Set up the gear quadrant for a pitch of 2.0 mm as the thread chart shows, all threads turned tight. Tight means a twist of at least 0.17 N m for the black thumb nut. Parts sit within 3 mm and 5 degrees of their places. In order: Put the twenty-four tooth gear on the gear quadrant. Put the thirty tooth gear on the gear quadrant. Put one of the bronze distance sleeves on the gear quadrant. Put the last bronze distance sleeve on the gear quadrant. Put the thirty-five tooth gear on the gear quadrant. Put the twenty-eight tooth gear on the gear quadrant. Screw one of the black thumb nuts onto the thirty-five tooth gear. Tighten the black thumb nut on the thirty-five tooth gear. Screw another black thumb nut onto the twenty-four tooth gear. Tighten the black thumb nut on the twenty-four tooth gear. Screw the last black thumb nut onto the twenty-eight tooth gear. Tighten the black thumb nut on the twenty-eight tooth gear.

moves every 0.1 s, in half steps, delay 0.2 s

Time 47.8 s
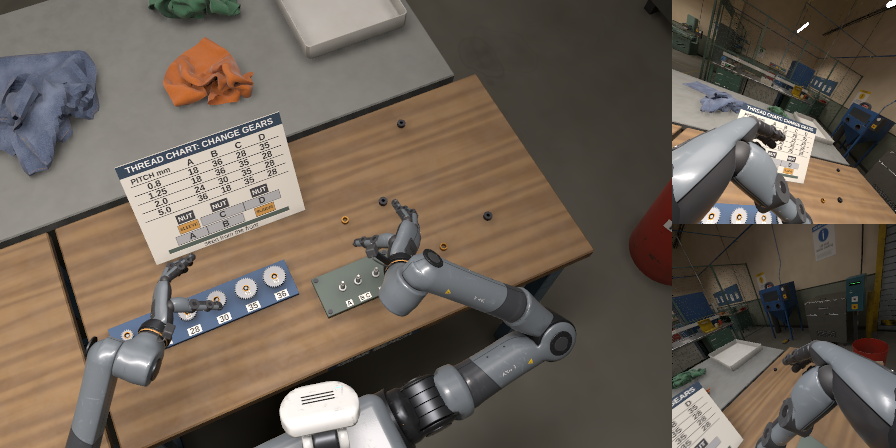C563 R524837419448562559573496568096t517487622i529606624m506607625r482607621e608850363 L432847389573546550555504416096t517513622i529394624m506393625r482393621e375879281

hold
R500496500 L500496500
R500486500e500486500 L500486500e500486500
R500474500e500474500 L500474500e500474498
R500462498e500462500 L500462498e500462498
R500452498e500454500 L500452498e500456502
R500446500e500448502 L500446500e497450506
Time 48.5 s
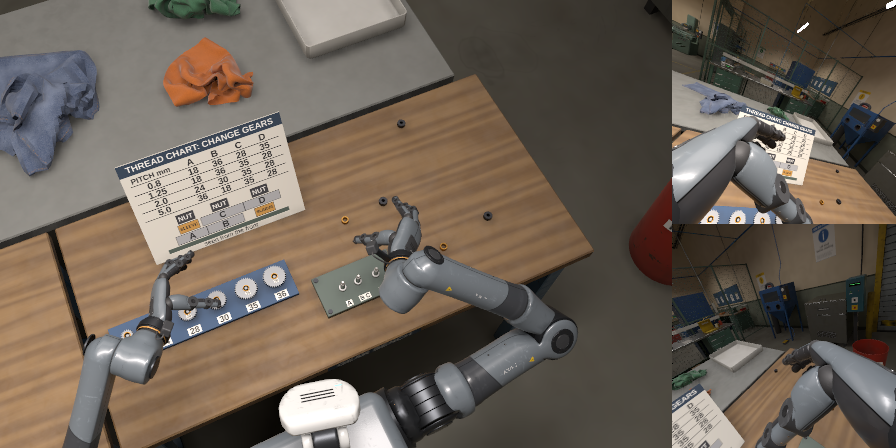C563 R524832419448562559573496568096t517487622i529606624m506607625r482607621e608845363 L432842389574545550555504416096t517513622i529394624m506393625r482393621e375874282

R500452500e500454502 L500452500e497454504
R500458500e500460500 L500458500e500460502
R500460500e500460500 L500458500e500460500
R500458500e500458500 L500458500e500458500
R500462500e500462500 L500462500e500460498
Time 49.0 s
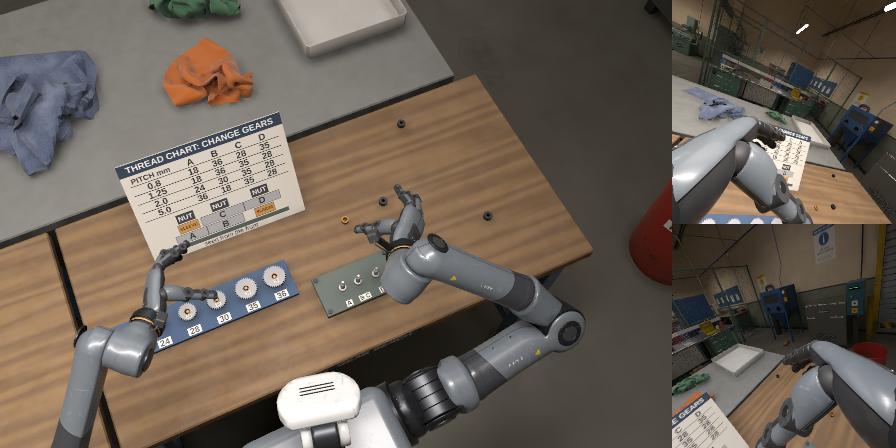C563 R524820419448562559573496568096t517487622i529606624m506607625r482607621e608835363 L432830389574546550555504416096t517513622i529394624m506393625r482393621e375864282

R500462500e500462500 L500462500e500462498
R500462500e500460500 L500462500e500462498
R500458500e500458500 L500460500e500460500
R500458500e500458500 L500458500e500460500
R500458500e500460500 L500458500e500458500
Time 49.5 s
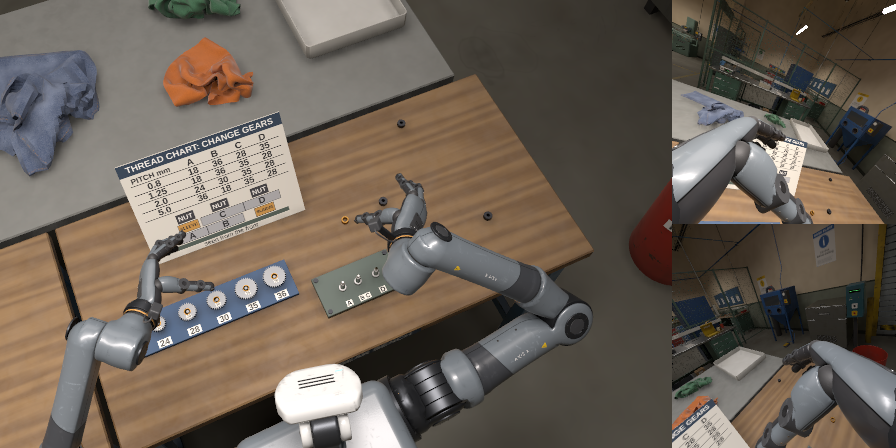C563 R524808419448562559573496568096t517487622i529606624m506607625r482607621e608822363 L432818389573546550555504416096t517513622i529394624m506393625r482393621e375851282

R500460500e500460500 L500458500e500458500
R500466500e500464498 L500464500e501462496
R500476500e502472498 L500474500e503470493
R500488498
hold
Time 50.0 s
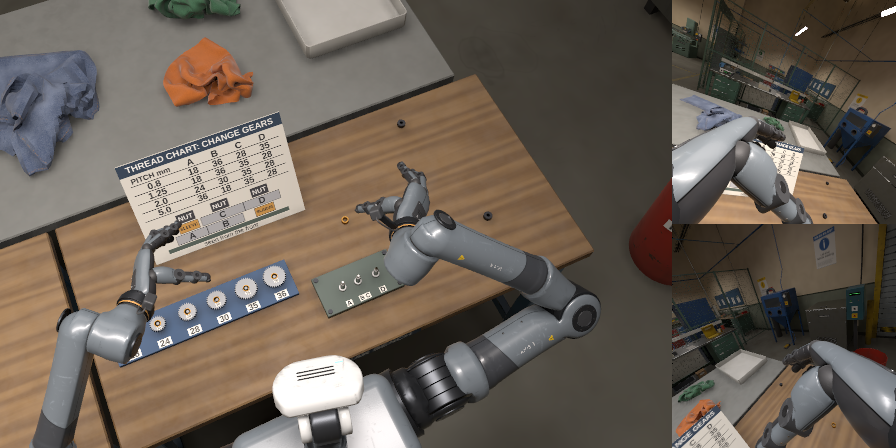C563 R524799419448562559573496568096t517487622i529606624m506607625r482607621e608812363 L432808389573546550555504416096t517513622i529394624m506393625r482393621e375841282

L500500500
hold
hold
R500498500
B499500507
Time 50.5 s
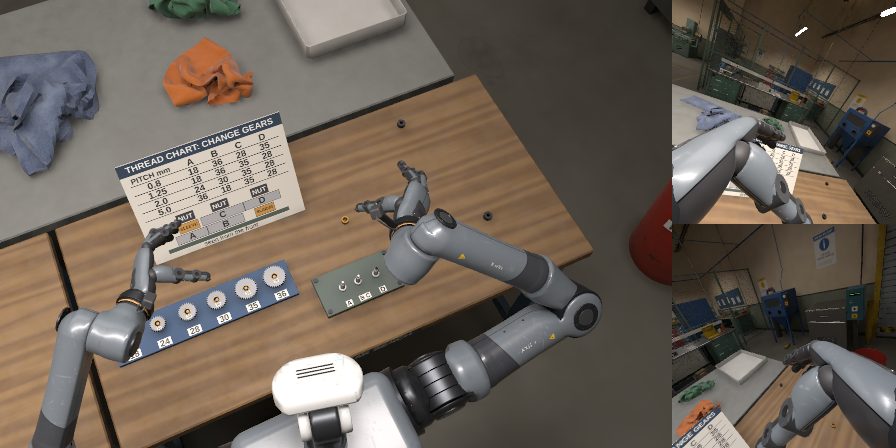C563 R524798419448562559573496568096t517487622i529606624m506607625r482607621e608811363 L432808389573546550555504416096t517513622i529394624m506393625r482393621e375840281

B496500522
B493500541
R497498497 L497498493 B491500556
R493498494 B490499565
L495500494 B490499567
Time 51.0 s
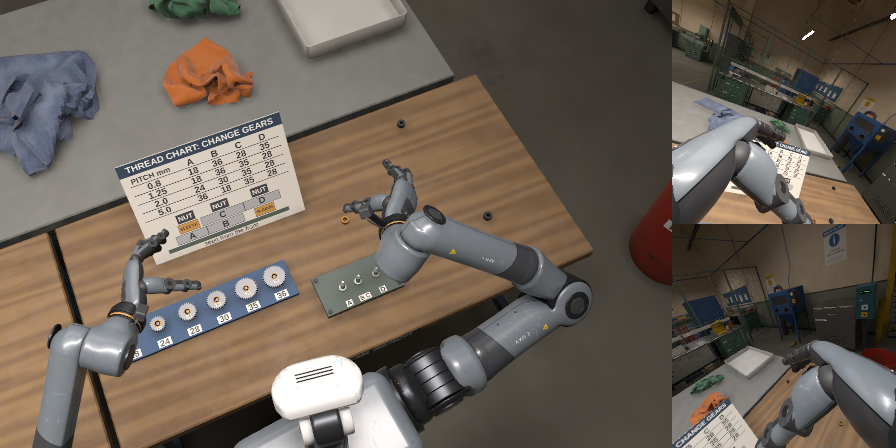C563 R515798419443562555567496574096t517487622i529606623m506607625r482607621e604811367 L425808382569546556561504421096t517513622i529394623m506393625r482393621e377840273

B490499562
B491499552
L505498504 B494500538
R505500503 B497500520
L502500505
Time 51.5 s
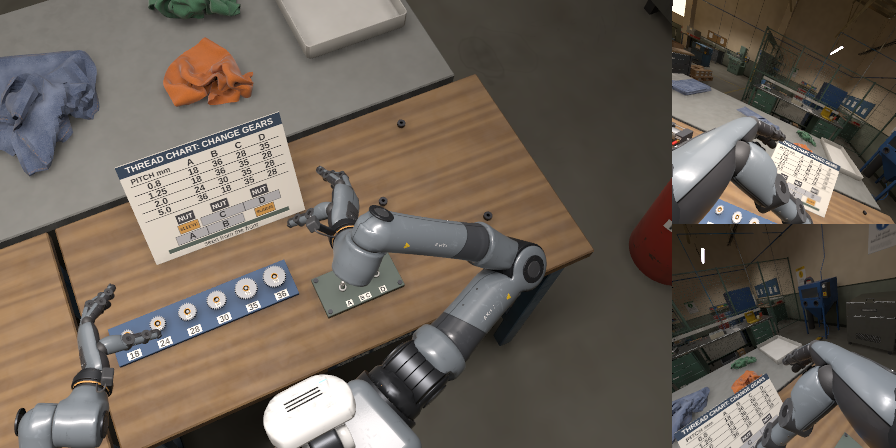C563 R487798413433562541549496587096t517487622i529606623m506607625r482607621e586810384 L408808357555545570577504437096t517513622i529394624m506393625r482393621e386840240

R502500504 L501502505
hold
hold
hold
hold
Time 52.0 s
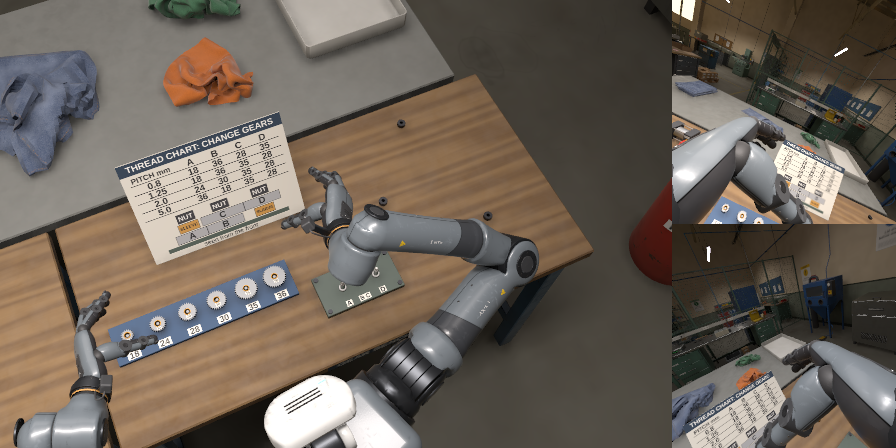C563 R485798413432562539547496588096t517487622i529606623m506607625r482607621e583811387 L408808356554546571578504438096t517513622i529394624m506393625r482393621e388840235

hold
hold
hold
R500500500
E492506
